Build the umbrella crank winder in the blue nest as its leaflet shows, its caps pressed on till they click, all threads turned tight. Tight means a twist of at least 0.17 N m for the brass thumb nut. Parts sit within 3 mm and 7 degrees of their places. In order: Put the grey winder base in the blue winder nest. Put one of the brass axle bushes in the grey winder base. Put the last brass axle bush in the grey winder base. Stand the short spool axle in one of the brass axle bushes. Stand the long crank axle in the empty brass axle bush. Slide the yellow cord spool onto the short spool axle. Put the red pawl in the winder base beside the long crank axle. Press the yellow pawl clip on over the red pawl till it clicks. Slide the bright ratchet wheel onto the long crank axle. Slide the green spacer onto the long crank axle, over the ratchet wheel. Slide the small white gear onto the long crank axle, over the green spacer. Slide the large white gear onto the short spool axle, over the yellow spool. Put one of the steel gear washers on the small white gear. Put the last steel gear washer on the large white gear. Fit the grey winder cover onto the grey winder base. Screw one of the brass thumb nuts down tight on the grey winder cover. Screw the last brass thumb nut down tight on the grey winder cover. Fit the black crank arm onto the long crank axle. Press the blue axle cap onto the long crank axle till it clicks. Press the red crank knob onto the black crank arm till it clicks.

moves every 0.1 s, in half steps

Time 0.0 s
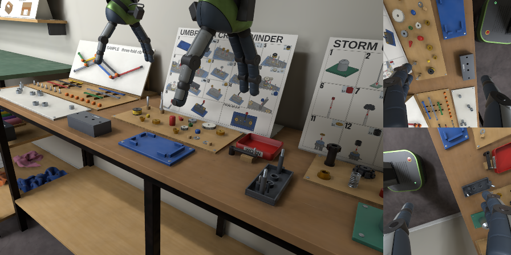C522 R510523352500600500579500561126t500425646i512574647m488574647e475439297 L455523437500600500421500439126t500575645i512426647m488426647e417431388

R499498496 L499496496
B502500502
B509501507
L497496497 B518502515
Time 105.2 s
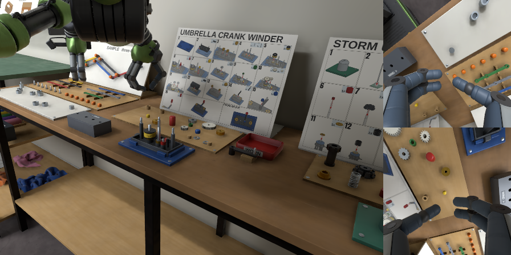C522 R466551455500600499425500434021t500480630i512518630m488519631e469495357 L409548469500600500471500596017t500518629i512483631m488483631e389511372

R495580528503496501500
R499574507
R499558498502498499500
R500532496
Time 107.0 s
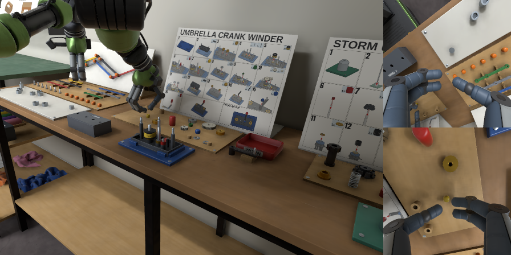C522 R465569458500600500427500432015t500483629i512516630m488516630e468490363 L409548468500600500471500596017t500518629i512483631m488483631e389511372

R501524497
R501516497
hold
hold
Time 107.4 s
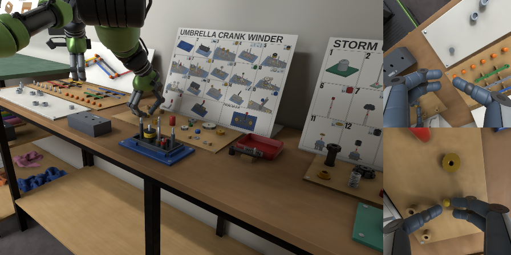C522 R465572458500600500427500432015t500483629i512516630m488516630e468489365 L409548469500600500471500596017t500518629i512483631m488483631e389511371

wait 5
R503498497
hold
hold
hold
Rt500504500i500496500m500496500
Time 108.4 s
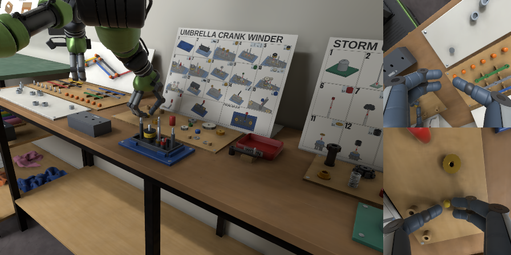C522 R466572458500600500427500432015t500483629i512516630m488516630e468490364 L409548468500600500471500596017t500518629i512483631m488483631e389511371

R499498498t500505500
Ri500495500m500495500
Rt500505500i500495500m500495500
Rt500505500i500495500m500495500
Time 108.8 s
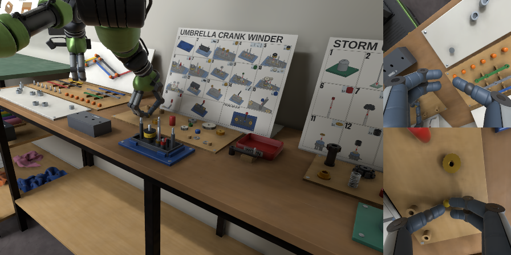C522 R466572458500600500427500432005t500488629i512511630m488511630e468489365 L409548469500600500471500596017t500518629i512483631m488483631e389511372

Rt500505500i500495500m500495500
Rt500499500i500501500m500495500
Rt500501499i500499499m500501500
Rt500503498i500497498m500500499
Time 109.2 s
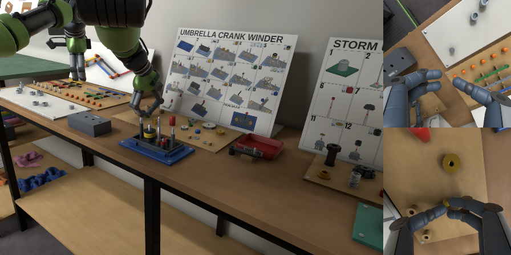C522 R466572458500600500427500432001t500490629i512510631m488507630e468489365 L409548468500600500471500596017t500518629i512483631m488483631e389511372

hold
R501496497
R500484496i500496498
R501466497
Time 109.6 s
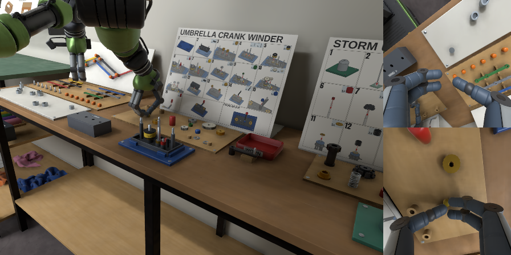C522 R466571457500600500427500432000t500491629i512511631m488507630e468490364 L409548469500600500471500596017t500518629i512483631m488483631e389511372

R501438497
R501416497t500502499
R501402493t500501499
R503398483
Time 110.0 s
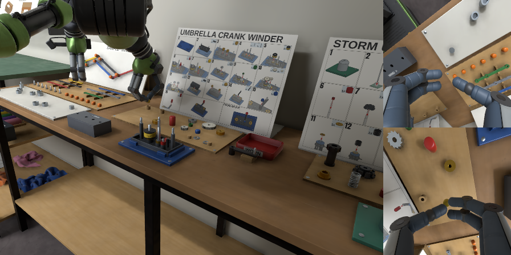C522 R466557457500600501427500432000t500491629i512510631m488507630e468493360 L409548468500600500471500596017t500518629i512483631m488483631e389511372

R513414455
R522434422t500502499
R532462394
R537482376t500503499
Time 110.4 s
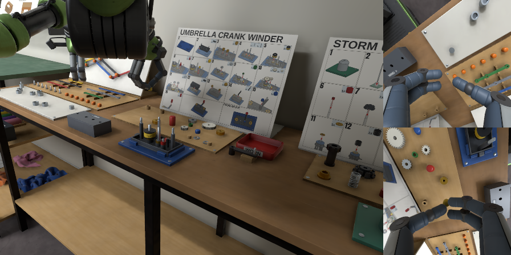C522 R470546444499600501427500432001t500491629i512510631m488507630e471500349 L409548469500600499471501596017t500518629i512483631m488483631e389511372

R540496368
R539500367
R539502367
R540502368
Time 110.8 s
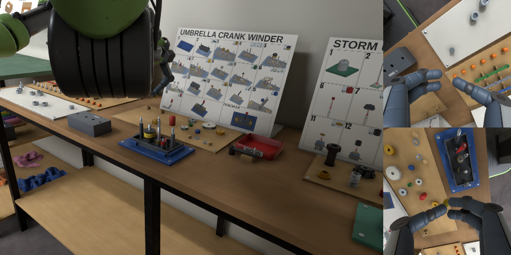C522 R476546421499600501427500432000t500491629i512510631m488507630e475508328 L409548468500600500471500596017t500518629i512483631m488483631e389511372

R540504368
R537508372
R533530391
R525554417
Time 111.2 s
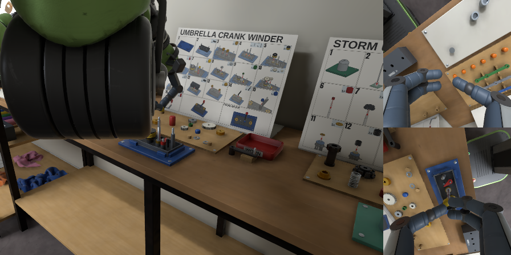C522 R483549401499600501427500432000t500491629i512510631m488507630e478511306 L409548468500600500471500596017t500518629i512483631m488483631e389511372

R513562450t500502499
R507554475t500501499i500497498
R501532493
hold
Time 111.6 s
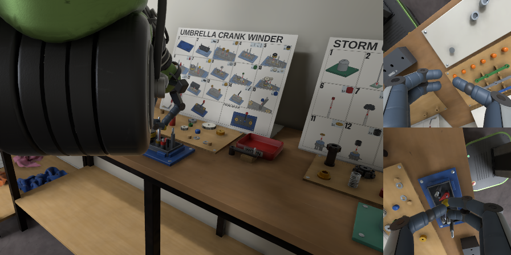C522 R484558397499600500427500432001t500491629i512510631m488507630e479511299 L409548468500600500471500596017t500518629i512483631m488483631e389511372

hold
hold
R499510498501500497500
R499522498
R499526498501502497500
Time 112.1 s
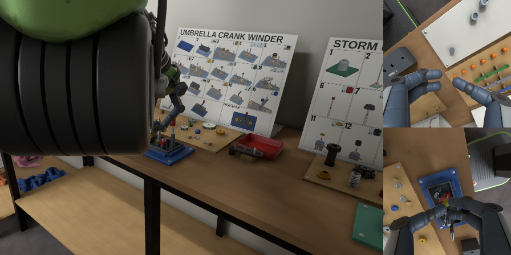C522 R484559397501600500427501432001t500491629i512510631m488507630e479511299 L409548468500600500471500596017t500518629i512483631m488483631e389511372

R499520498501502497500
R499516498
R499512498
R499512498
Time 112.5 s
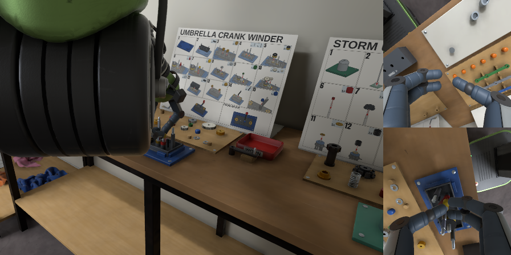C522 R484563397502600501426502433001t500491629i512510631m488507630e479511299 L409548468500600500471500596017t500518629i512483631m488483631e389511372

R499510498
hold
hold
R499500498
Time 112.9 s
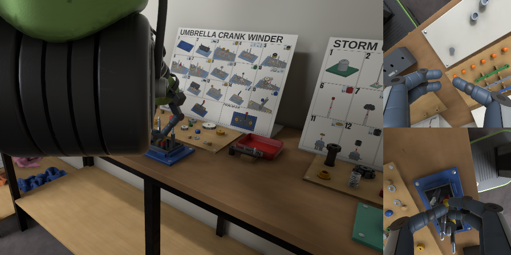C522 R484564397502600501426502433001t500491629i512510631m488507630e479511299 L409548468500600500471500596017t500518629i512483631m488483631e389511372

hold
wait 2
R499504498
R499506498
R499510498
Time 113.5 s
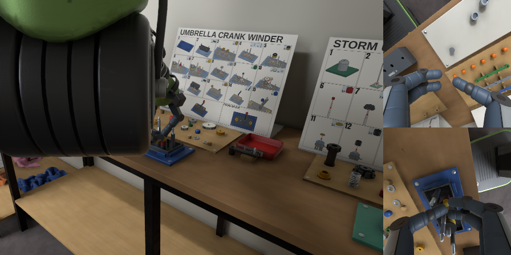C522 R484565397502600501426502433001t500491629i512510631m488507630e479511298 L409548468500600500471500596017t500518629i512483631m488483631e389511372

R501512497
R501514497
R501516497
R500518496t500501501
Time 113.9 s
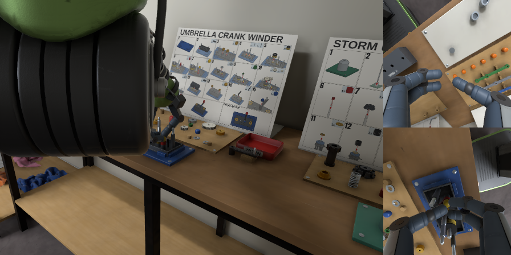C522 R484566397502600501426502433000t500492628i512511630m488507630e479511299 L409548468500600500471500596017t500518629i512483631m488483631e389511372

R500520496i500495499
R500522496
R500524496t500502501i500495499
R499518494
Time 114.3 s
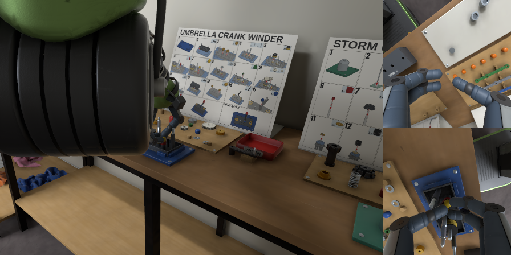C522 R484566397502600501426503433000t500493626i512512631m488507630e479511299 L409548468500600500471500596017t500518629i512483631m488483631e389511372

R499510494
R499502492
R499494494
R498490495
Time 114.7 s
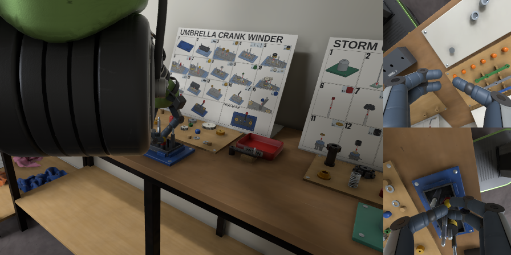C522 R484566397502600501426502433000t500493627i512512632m488507630e479511299 L409548469500600500471500596017t500518629i512483631m488483631e389511372

R498486495
hold
Ri500496498
Rt500502498
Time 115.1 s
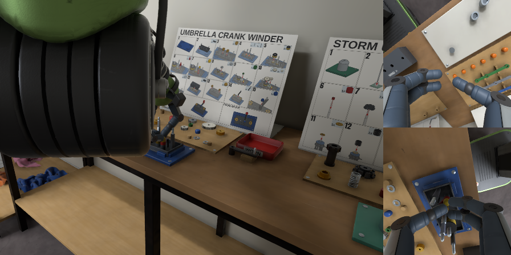C522 R484564396502600501426502433000t500492630i512511632m488507630e479511298 L409548468500600500471500596017t500518629i512483631m488483631e389511372

hold
Ri500497499
Ri500498499
R502500499t500501500i500499500
R502502499t500499500i500501500m500501500
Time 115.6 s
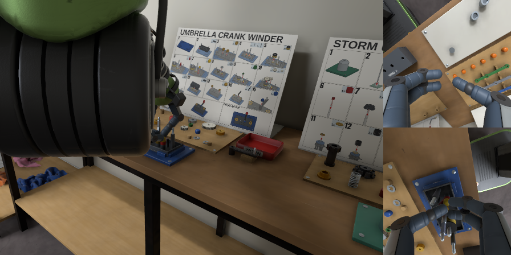C522 R484564397502600501426502433000t500492629i512511632m488507630e479511298 L409548468500600500471500596017t500518629i512483631m488483631e389511372

R499502498t500497500i500502500m500503500
R499502498t500496500i500504499m500504500
Rt500491500i500507499m500508500
Rt500487500i500512499m500513501
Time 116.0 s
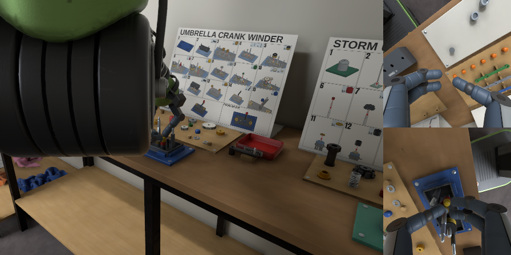C522 R484565397502600501426502433011t500486629i512516631m488512629e479511298 L409548468500600500471500596017t500518629i512483631m488483631e389511372

Ri500509499m500512501
R499496498
R499484498t500497500i500502500
R499466498
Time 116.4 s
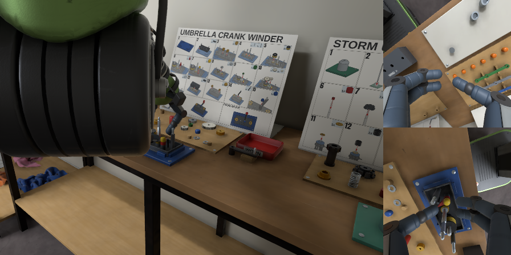C522 R484563397502600501426502433029t500476629i512523631m488522631e479511299 L409548468500600500471500596017t500518629i512483631m488483631e389511372

R500440500
R502422504
R511424524500510500500
R519440548500522500500
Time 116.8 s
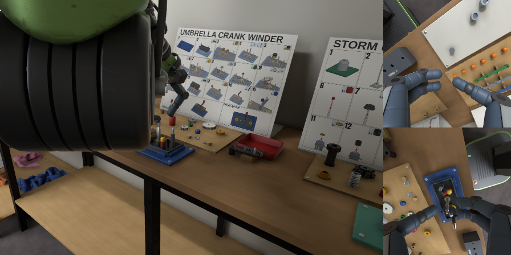C522 R485551399502600501424502435030t500476629i512523631m488523631e479511301 L409548468500600500471500596017t500518629i512483631m488483631e389511372

R529464575500532500500
R535482594500540500500
R540494605501544502500
R541496607500546500500
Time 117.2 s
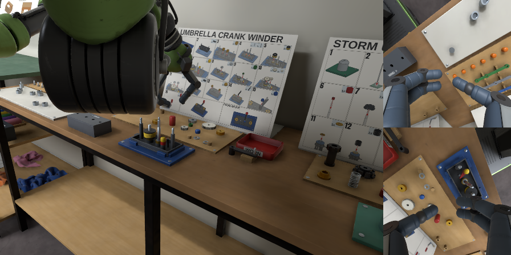C522 R491548416501600501411501455030t500476629i512523631m488523631e478510320 L409548469500600500471500596017t500518629i512483631m488483631e389511372

R541498607500544500500
R541496607500544500500
R541498607501544502500
R540498605501546502500
